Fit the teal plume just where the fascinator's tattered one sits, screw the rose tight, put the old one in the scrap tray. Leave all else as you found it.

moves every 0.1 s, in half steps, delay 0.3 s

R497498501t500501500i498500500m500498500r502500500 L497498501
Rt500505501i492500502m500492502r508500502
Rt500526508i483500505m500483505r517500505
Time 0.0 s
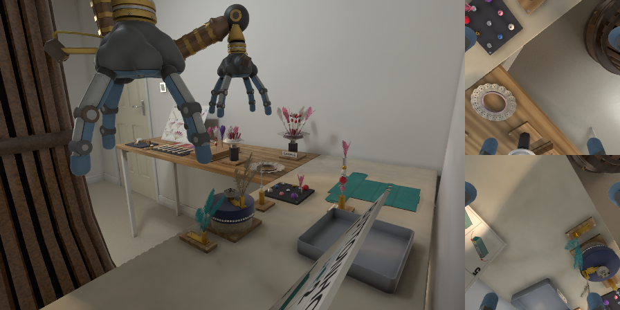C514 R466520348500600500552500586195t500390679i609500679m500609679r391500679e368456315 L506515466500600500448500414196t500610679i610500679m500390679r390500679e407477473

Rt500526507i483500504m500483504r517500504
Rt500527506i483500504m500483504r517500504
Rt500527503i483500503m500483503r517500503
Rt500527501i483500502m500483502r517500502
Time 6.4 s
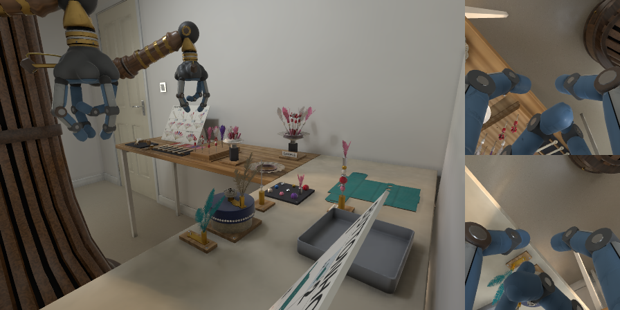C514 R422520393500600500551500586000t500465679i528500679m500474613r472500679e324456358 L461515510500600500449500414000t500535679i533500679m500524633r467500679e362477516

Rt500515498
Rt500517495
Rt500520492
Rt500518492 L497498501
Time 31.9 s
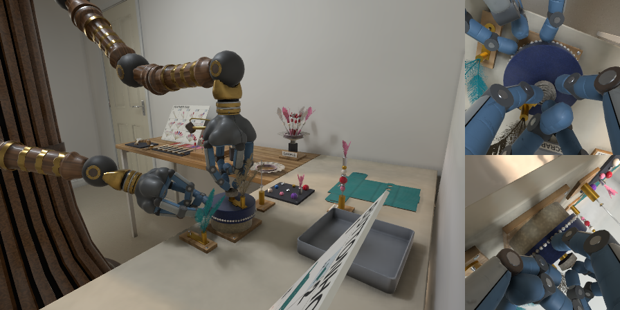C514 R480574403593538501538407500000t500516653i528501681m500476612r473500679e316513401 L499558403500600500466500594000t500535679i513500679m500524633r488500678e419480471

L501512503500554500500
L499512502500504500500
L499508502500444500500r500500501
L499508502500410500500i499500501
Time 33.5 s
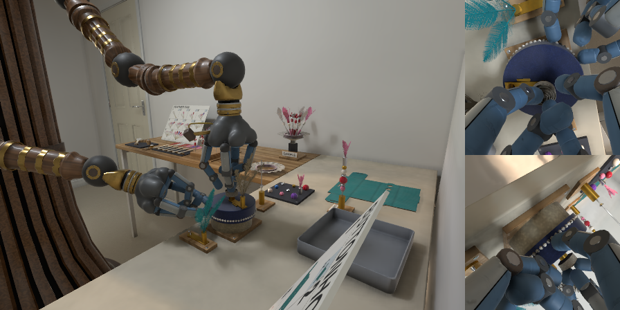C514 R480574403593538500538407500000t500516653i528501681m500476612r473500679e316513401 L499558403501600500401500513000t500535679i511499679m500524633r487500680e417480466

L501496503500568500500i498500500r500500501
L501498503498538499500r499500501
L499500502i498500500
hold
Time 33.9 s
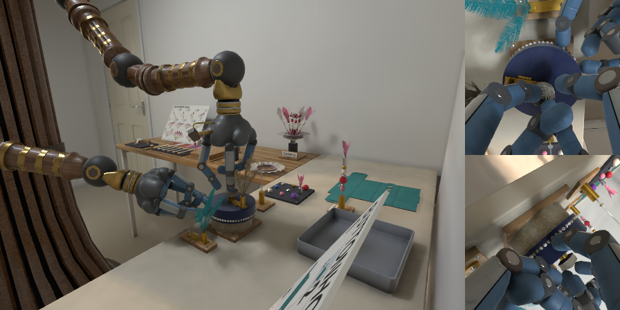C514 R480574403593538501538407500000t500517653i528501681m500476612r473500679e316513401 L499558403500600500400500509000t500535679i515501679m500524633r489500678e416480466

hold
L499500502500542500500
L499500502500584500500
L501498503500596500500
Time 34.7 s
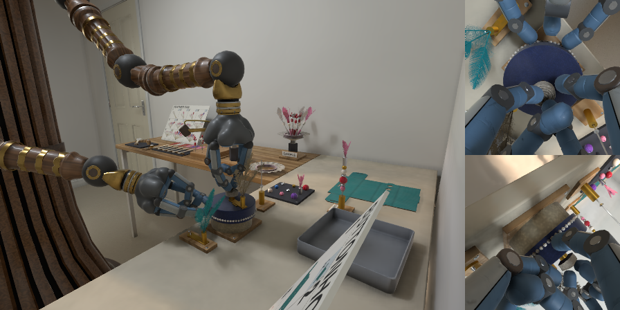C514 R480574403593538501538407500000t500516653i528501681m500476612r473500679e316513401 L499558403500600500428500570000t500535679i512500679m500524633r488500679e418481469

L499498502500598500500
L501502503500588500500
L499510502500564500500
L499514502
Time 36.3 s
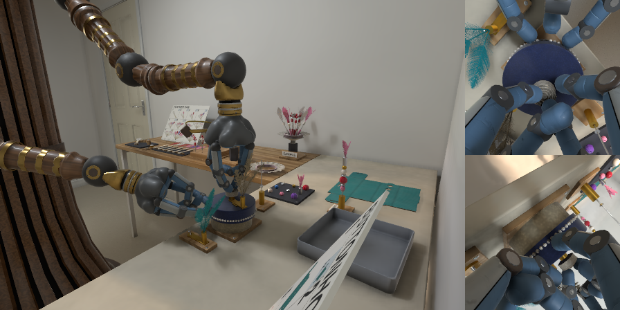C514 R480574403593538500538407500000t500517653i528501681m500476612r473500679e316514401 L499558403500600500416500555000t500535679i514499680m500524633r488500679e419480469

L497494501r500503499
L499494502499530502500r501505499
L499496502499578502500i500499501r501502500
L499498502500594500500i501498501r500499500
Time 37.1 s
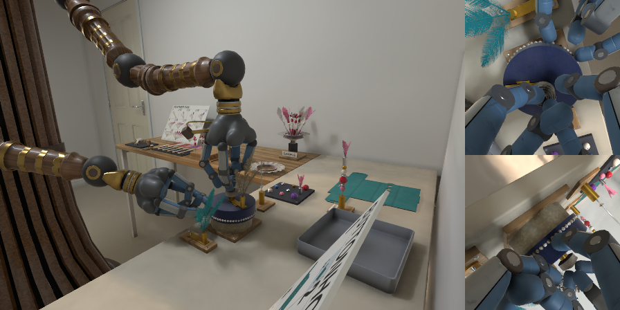C514 R480574403593538501538407500000t500516653i528501681m500476612r473500679e316514401 L499558403500600501407500538000t500535679i511501678m500524633r488501679e418481468

L498500503499596502500
L499498502500596500500
L501500503500598500500
L499502502500590500500
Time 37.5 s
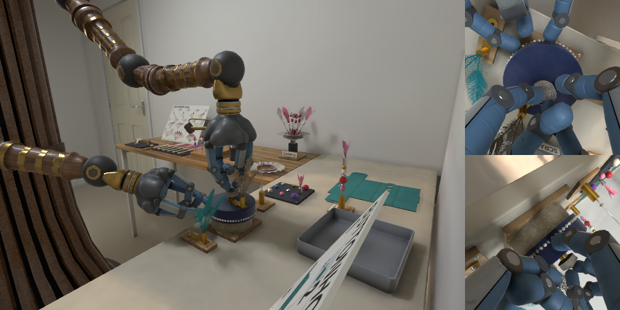C514 R480574403593538501538407500000t500517653i528501681m500476612r473500679e316514401 L499558403500600500460500591000t500535679i512500678m500524633r488500678e420481471

L499510502500566500500
L499514502
L501510503500466500500i501500501r500500501
L499510502500418500500i501501501
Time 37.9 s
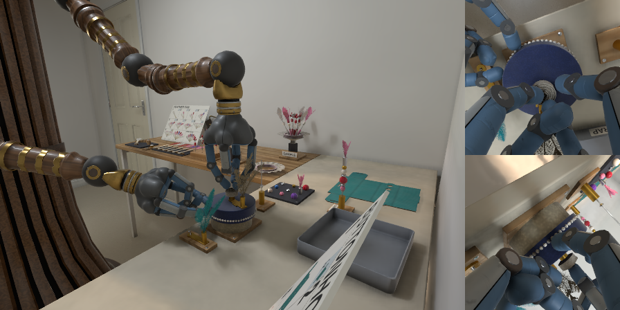C514 R480574403593538501538407500000t500517653i528501681m500476612r473500679e316514401 L499558403500600500531500595000t500535679i512500679m500524633r488500678e422480473

L499510502500402500500i501500502r500501501
L499510502500400500500r500502501
L498510503500400500500i502498502
L498512503500400500500i502496502
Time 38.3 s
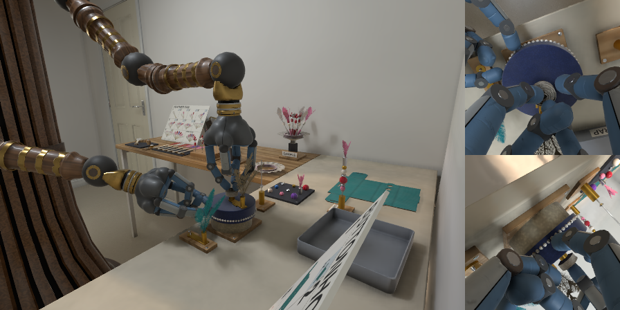C514 R480574403593538500538407500000t500516653i528501681m500476612r473500679e316514401 L499558403500600500515500599000t500535679i512501679m500524633r488500679e422479472

L498512503500398500500i503494501r499500499
L495512504500398500500i500499499r500499499
L495510504500400500500
L496510502500400500500i499502498r500499500
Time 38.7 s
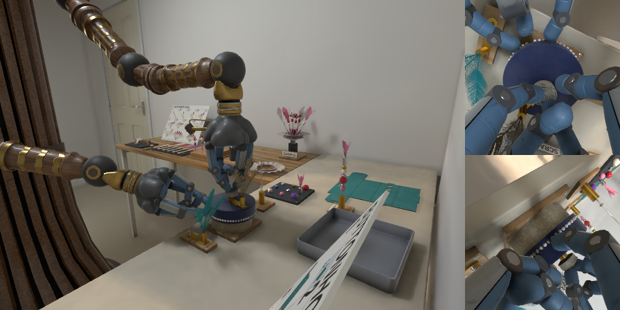C514 R480574403593538501538407500000t500516653i528501681m500476612r473500679e316514401 L499558403500600500443500582000t500535679i512501680m500524633r488501680e420480470

L496508502499408502500i497502497r501500500
L494500501499432502500i496502497
L497494501i497501499r502501500
L498494499500530500500i499500501r502503500
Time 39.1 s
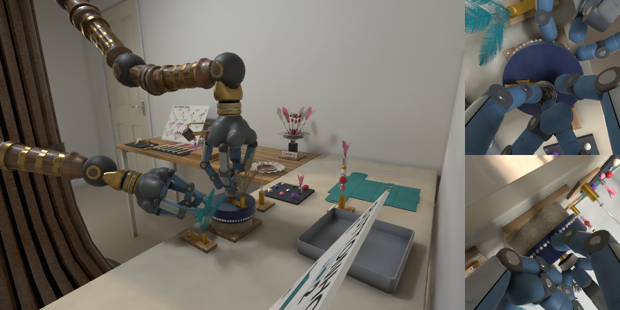C514 R480574403593538500538407500000t500517653i528501681m500476612r473500679e316514401 L499559403501600500402501520000t500535679i514500679m500524633r487499679e417480467

L499496502500570500500i501499502
L498498503500552500500r501501500
L501498503500518500500r500499499
Li501499500r499499500
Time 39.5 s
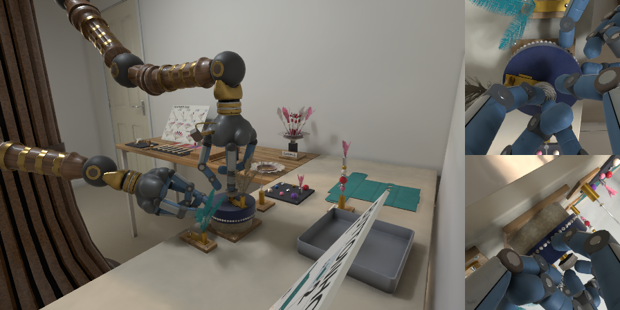C514 R480574403593538501538407500000t500516653i528501681m500476612r473500679e316514401 L499558403500600500400500502000t500535679i511501678m500524633r488500679e416481466

hold
L499500502500506500500
L499500502500542500500
L499500502500580500500
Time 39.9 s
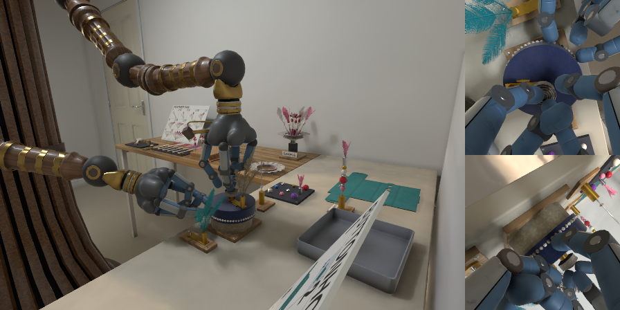C514 R480574403593538501538407500000t500516653i528501681m500476612r473500679e316514401 L499558403500600500403500525000t500535679i512500679m500524633r489501679e417481467

L501500503500596500500
L501500503499598502500
L501498503499598502500
L499500502500598500500
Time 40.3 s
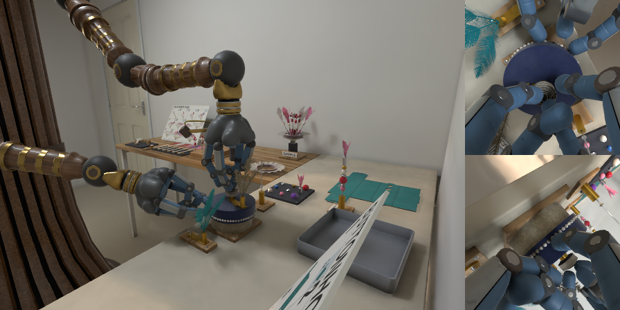C514 R480574403593538501538407500000t500517653i528501681m500476612r473500679e316514401 L499558403500600501416500555000t500535679i512500679m500524633r488500679e418481468

L499500502500596500500
L499500502499596502500
L501502503499590502500
L499508502500566500500
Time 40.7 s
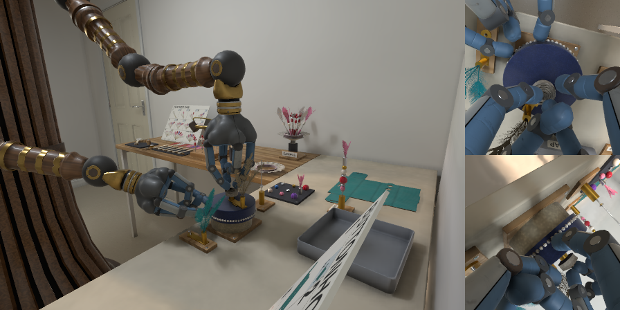C514 R480574403593538501538407500000t500516653i528501681m500476612r473500679e316514401 L499558403500600501478500597000t500535679i512500679m500524633r488500679e420480471

L499512502
L498510503500468500500
L498510503500420500500i499502500r499498500
L499510502500402500500i499502501
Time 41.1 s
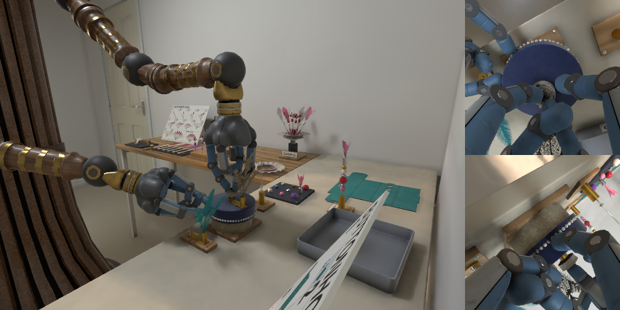C514 R480574403593538500538407500000t500516653i528501681m500476612r473500679e316514401 L499558403500600500541500591000t500535679i513499679m500524633r488501679e422479473

L498510503500398500500i498502501
L498510503500398500500i497500500
L500512504500400500500i498497500r502501500
L500512504500400500500
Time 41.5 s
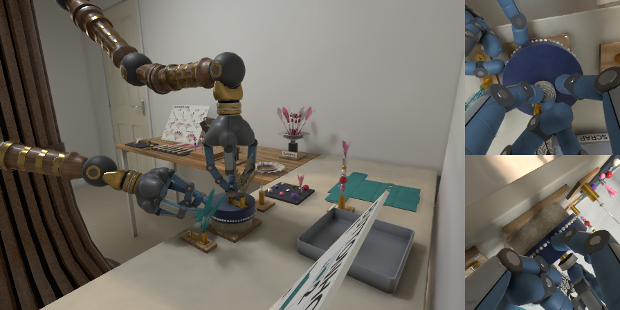C514 R480574403593538500538407500000t500517653i528501681m500476612r473500679e316514401 L499558403500600500497500600000t500535679i513501679m500524633r487499679e421479471

L498512503500398500500i502496499r502502499
L496512502500400500500i503495500r503502499
L496512502500400500500i505494500r504502498
L496508502500408500500
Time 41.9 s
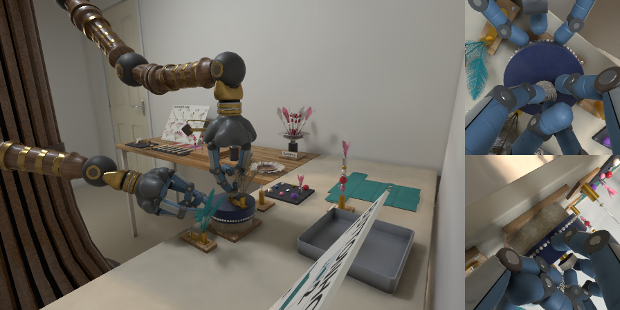C514 R480574403593538501538407500000t500516653i528501681m500476612r473500679e316514400 L499558403500600500428500570000t500535679i511502679m500524633r487499680e419480469

L494500501500432500500i500499500r504500499
L496494500i498503500r503499499
L498494499500530500500i497504500r503499499
L499496502499578502500r502499499
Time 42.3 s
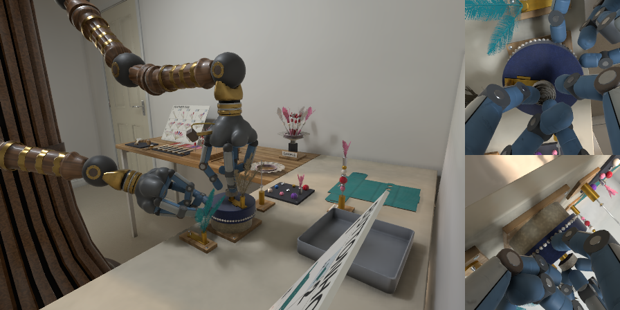C514 R480574403593538500538407500000t500516653i528501681m500476612r473500679e316514401 L499559403500600500400500504000t500535679i515496679m500524633r488501678e417480466

L499498502499594502500r500498500
L501500503500598500500r498499500
L501500503500598500500r498501501
L499500502500598500500e518492516
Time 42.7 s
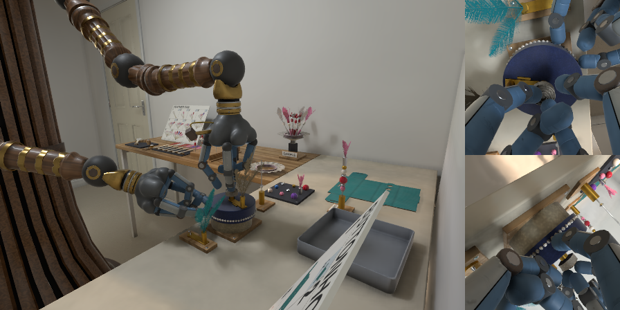C514 R480574403593538501538407500000t500517653i528501681m500476612r473500679e316514401 L499558403500600500402500520000t500535679i513499679m500524633r490500678e417481467

L499498502500598500500
L501500503499596502500
L499500502499596502500
L501500503500598500500
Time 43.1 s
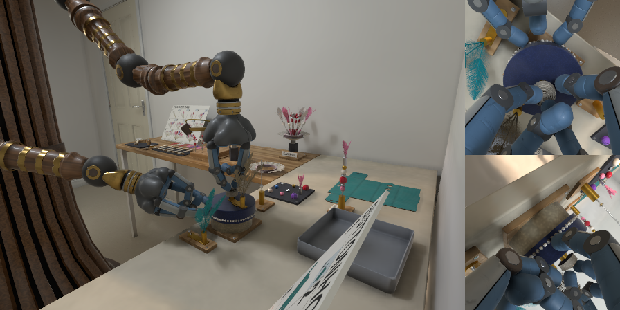C514 R480574403593538501538407500000t500517653i528501681m500476612r473500679e316514401 L499558403500600501443500582000t500535679i513500679m500524633r488500679e419480470

L499502502500590500500
L499508502499566502500
L499512502499526502500
L498512503500466500500i499501500
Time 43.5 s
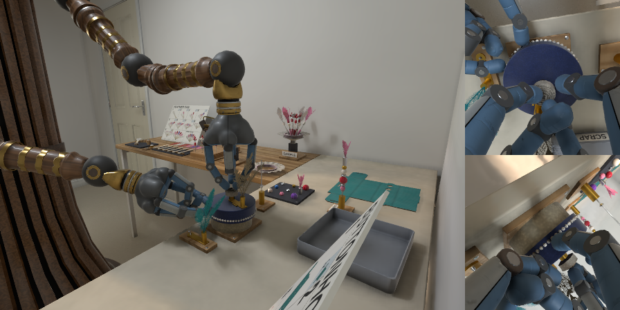C514 R480574403593538501538407500000t500516653i528501681m500476612r473500679e316514401 L499558403500600500515500599000t500535679i513500679m500524633r488500679e422480473

L498510503500420500500r500498499
L499512502500402500500i497501499
L499512502500400500500
L498510503500400500500
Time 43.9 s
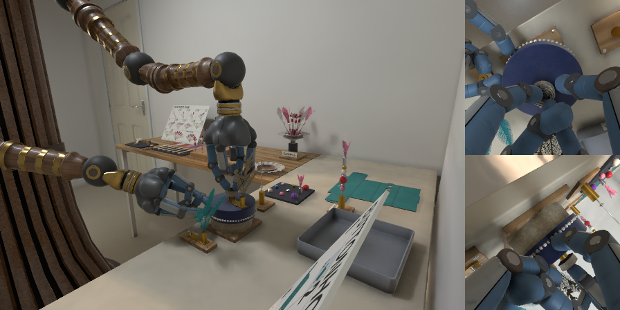C514 R480574403593538500538407500000t500516653i528501681m500476612r473500680e316513401 L499558403500600500532500595000t500535679i513500679m500524633r488500679e423479473

L498510503500398500500i497498499r502499499
L498510503500398500500
L498510503500400500500
L498510503500400500500
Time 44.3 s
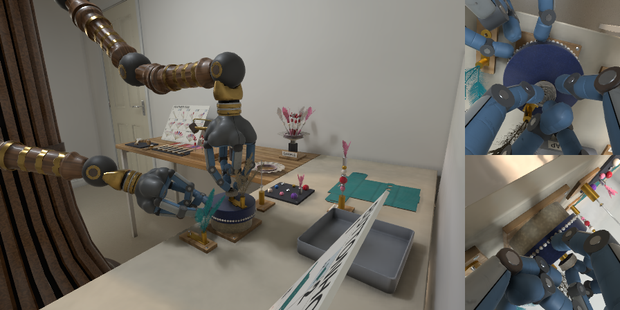C514 R480574403593538501538407500000t500517653i528501681m500476612r473500679e316513401 L499558403500600500460500592000t500535679i512501679m500524633r486499679e420480471

L498510503502400501500
L496508502500408500500
L496502502500432500500
L498496503i501500500r503502500
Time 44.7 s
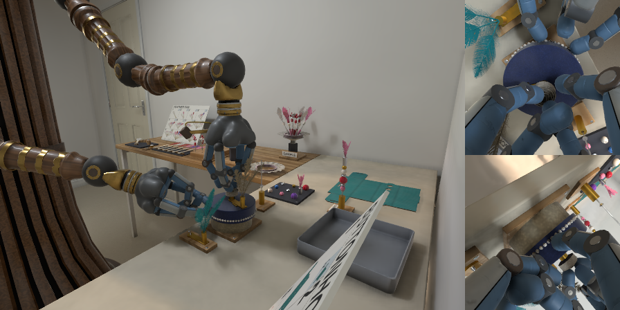C514 R480574403593538500538407500000t500516653i528501681m500476612r473500679e316513401 L499558403500600500408501538000t500535679i512501679m500524633r486499679e418480468

L499494502500528500500i501501500r504504500
L499496502500570500500
L501498503500554500500r501501499
Lr501498498
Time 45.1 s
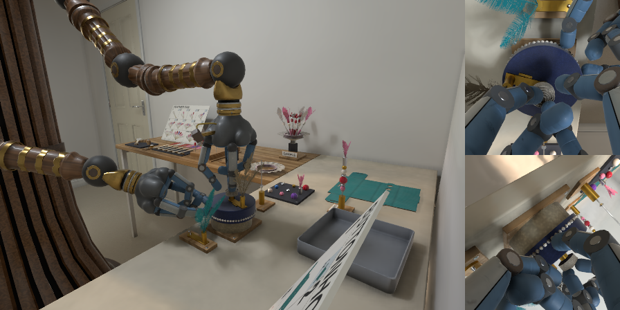C514 R480574403593538501538407500000t500516653i528501681m500476612r473500679e316514401 L499558403500600500400500491000t500535679i512499679m500524633r487499679e416481466

Lr499498500
hold
L499500502500506500500
L499500502500542500500r499500500
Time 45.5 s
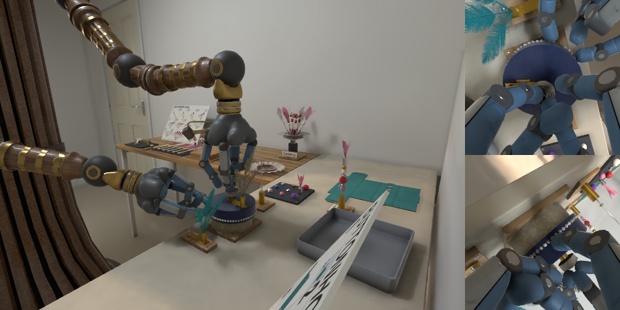C514 R480574403593538500538407500000t500517653i528501681m500476612r473500679e316514401 L499558403500600500403500526000t500535679i513500679m500524633r490501678e417481468

L499500502500580500500
L501498503500596500500
L501498503499598502500
L499500502499598502500
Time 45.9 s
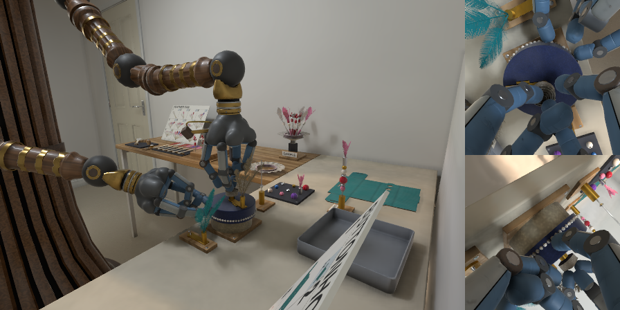C514 R480574403593538501538407500000t500516653i528501681m500476612r473500679e316514401 L499558403500600500408500539000t500535679i513500679m500524633r488500679e418481468

L501500503500596500500
L499500502500596500500
L499500502500598500500
L499502502500590500500
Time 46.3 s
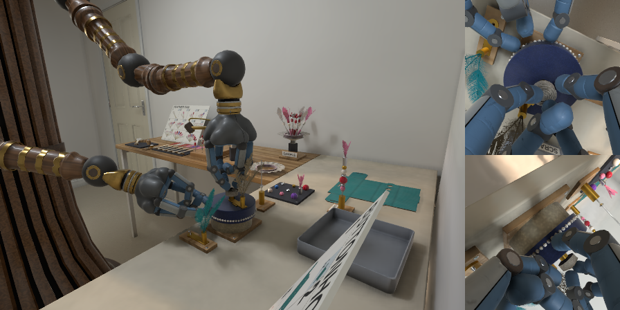C514 R480574403593538501538407500000t500516653i528501681m500476612r473500679e316514401 L499558403500600500460500591000t500535679i513500679m500524633r488500679e420480471

L501508503500566500500
L498514503
L499512502499466502500i499500500
L499512502499418502500i499501501
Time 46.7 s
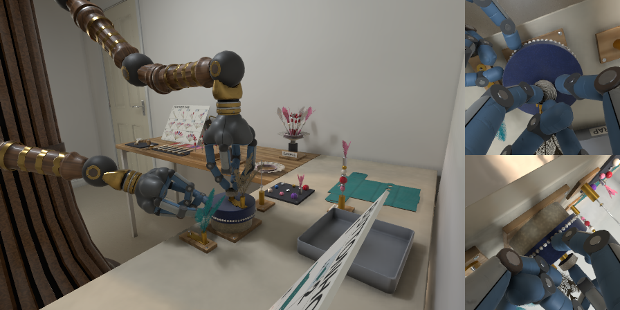C514 R480574403593538501538407500000t500517653i528501681m500476612r473500679e316514401 L499558403500600500531500595000t500535679i513500679m500524633r488500679e422480473

L499512502500402500500
L500512504500400500500r501501501
L500512504500400500500i500498501r502501500
L498512503500398500500i501496501r503501500
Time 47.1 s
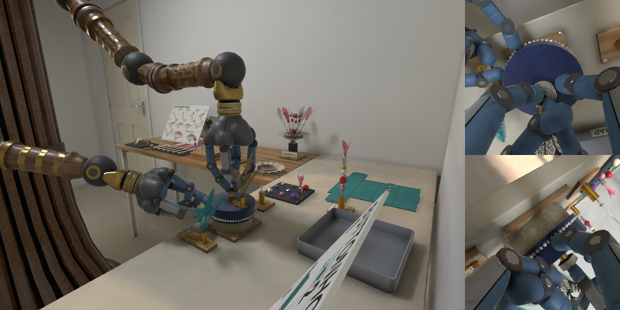C514 R480574403593538500538407500000t500516653i528501681m500476612r473500679e316513401 L499558403500600500515500599000t500535679i512501679m500524633r487500679e422479472

L498514503500398500500i501495501
L496514502502400501500
L496514502502400501500i501499499r500498499
L496514502500400500500r498497499
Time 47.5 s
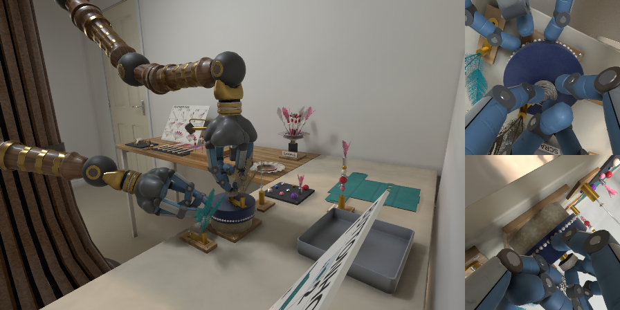C514 R480574403593538501538407500000t500516653i528501681m500476612r473500679e316513400 L499558403500600499443501582000t500535679i512501679m500524633r488500680e420480470

L496510502500408500500i502501499r497496500
L494502501500432500500i501500499r498496499
L496496502i500499500r500499500
L497494501500530500500i499500501r502502500
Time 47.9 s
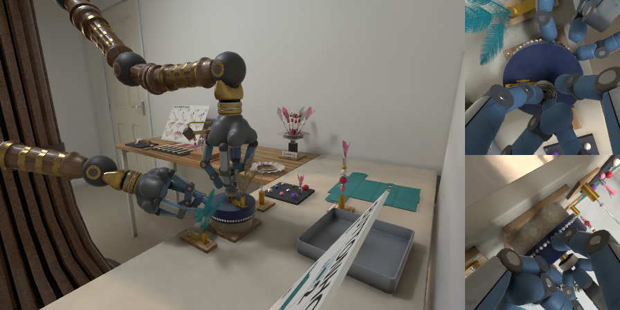C514 R480574403593538500538407500000t500517653i528501681m500476612r473500679e316513401 L499558403500600500402500520000t500535679i513500679m500524633r487500679e418480467

L499494502500578500500i499500501r502503501
L501498503500594500500
L501500503499598502500
L499500502499598502500
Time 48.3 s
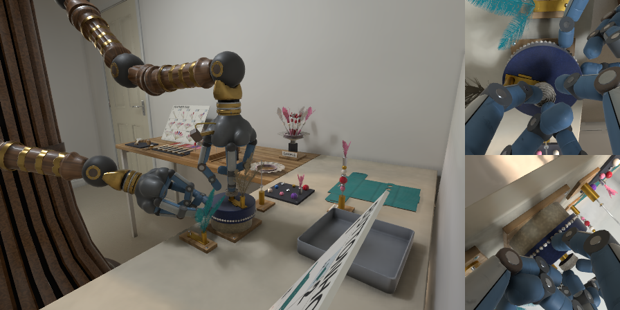C514 R480574403593538501538407500000t500517653i528501681m500476612r473500679e316514401 L499558403500600500400500502000t500535679i513500678m500524633r486498679e416481466

L501498503500598500500
L499500502500598500500
L501500503500596500500
L499500502499596502500
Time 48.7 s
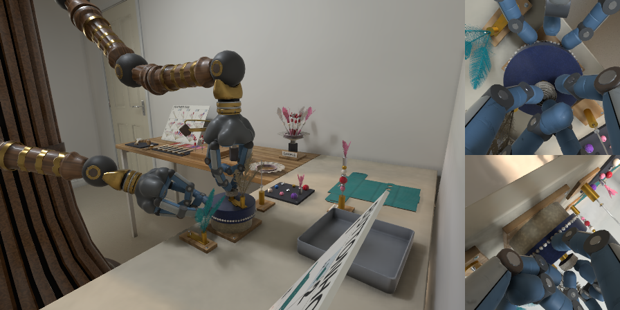C514 R480574403593538501538407500000t500516653i528501681m500476612r473500679e316514401 L499558403500600500428500570000t500535679i512500679m500524633r488500679e419480469

L499498502499598502500
L501502503500590500500
L501510503500566500500
L499514502
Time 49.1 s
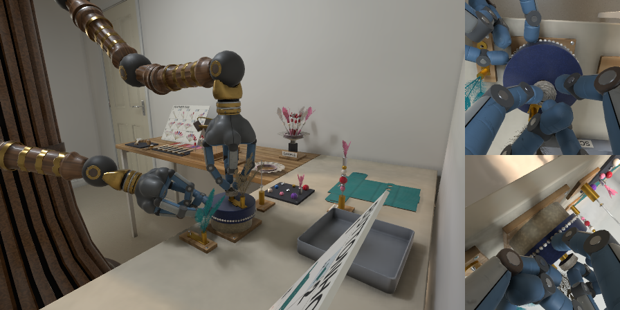C514 R480574403593538501538407500000t500516653i528501681m500476612r473500679e316514401 L499558403500600500496500600000t500535679i512500679m500524633r488500679e421480472

L499512502500466500500
L499512502500420500500r500500499
L499512502500402500500i499499501r500501499
L498512503500398500500e494502494
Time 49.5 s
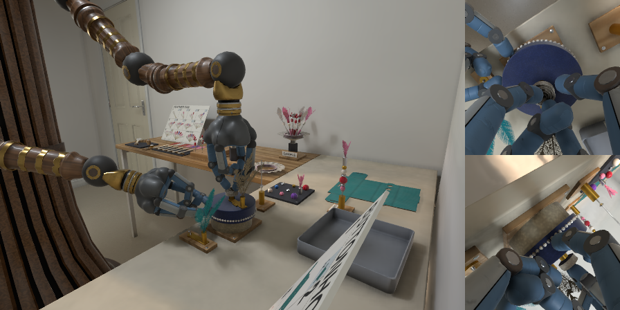C514 R480574403593538500538407500000t500517653i528501681m500476612r473500680e316513401 L499558403500600500543500590000t500535679i513500679m500524633r488500679e423479473

L498512503500400500500i499496501r502502499
L500512504500400500500i500494501r504502498
L498512503500398500500i501498500r502500500
L498512503500398500500i503497500r504500499
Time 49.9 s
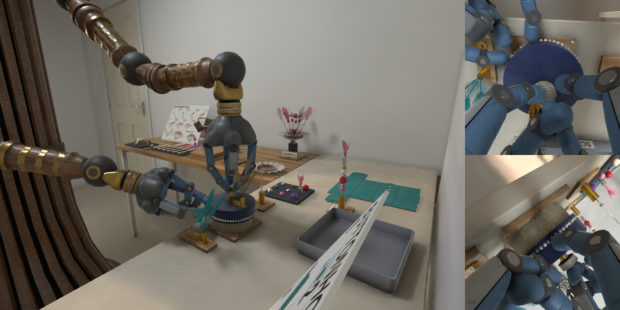C514 R480574403593538501538407500000t500516653i528501681m500476612r473500679e316514400 L499558402500600500477500597000t500535679i511502679m500524633r486500679e421479471

L497512505500400500500i503499499r505500499
L495512504500400500500i501498499r506500499
L494508501500408500500i499498499
L496500500500432500500i495499499r507502497
